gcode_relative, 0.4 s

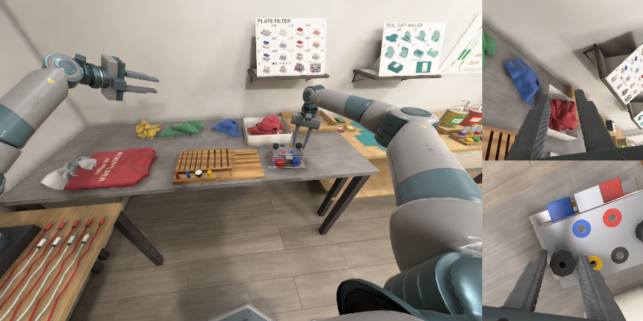R 699 -535 120, 0 0 -100, 74 67 0, 42. L 906 91 416, 57 -74 -35, -3 -45 89, 34. Base. Head -18 41. Camera 137 -28 614, 72 -24 -66, -31 -95 0

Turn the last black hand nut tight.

T1 G91 G1 X0.7 Y0.4 Z-0.6 A-0.1 B-0.1 C19.1 S19.6
